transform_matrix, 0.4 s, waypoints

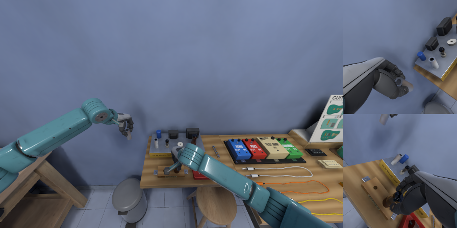R 457 -37 82, -1 0 -100, 98 21 -1, 37, tips 15 21 125, 23 73 125, 6 73 126. L 567 213 198, 0 0 -100, -98 21 0, 18, tips 15 -29 124, 24 -63 125, 7 -63 125. Base. Camera 132 -2 608, 82 -2 -57, -2 -100 0
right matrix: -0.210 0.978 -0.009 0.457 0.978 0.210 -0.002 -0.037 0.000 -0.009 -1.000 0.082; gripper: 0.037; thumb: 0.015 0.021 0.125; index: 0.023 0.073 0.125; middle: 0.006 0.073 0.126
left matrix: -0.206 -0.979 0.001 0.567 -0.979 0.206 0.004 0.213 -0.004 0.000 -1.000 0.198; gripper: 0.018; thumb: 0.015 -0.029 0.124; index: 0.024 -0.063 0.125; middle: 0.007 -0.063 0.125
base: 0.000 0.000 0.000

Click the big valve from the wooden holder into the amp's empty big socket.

right matrix: -0.210 0.978 -0.007 0.457 0.978 0.210 0.000 -0.037 0.001 -0.007 -1.000 0.074; gripper: 0.021; thumb: 0.015 0.029 0.125; index: 0.023 0.065 0.125; middle: 0.007 0.063 0.126
left matrix: -0.206 -0.979 0.001 0.567 -0.978 0.206 0.004 0.213 -0.004 0.000 -1.000 0.198; gripper: 0.004; thumb: 0.015 -0.039 0.121; index: 0.023 -0.058 0.124; middle: 0.007 -0.057 0.123
